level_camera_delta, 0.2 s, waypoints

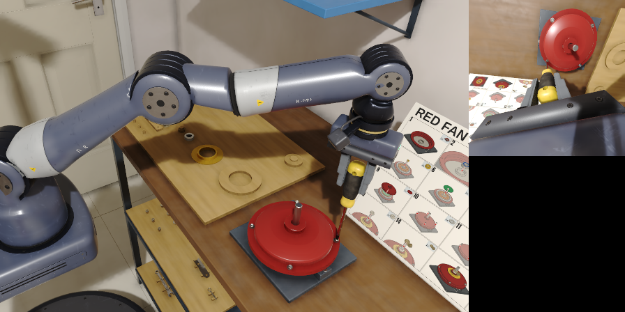R 235 502 567, 0 100 0, -84 0 53, 31. Base. Camera 715, 2 62 79, 100 -3 0

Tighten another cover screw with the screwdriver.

R500498500500500500490 B500500500
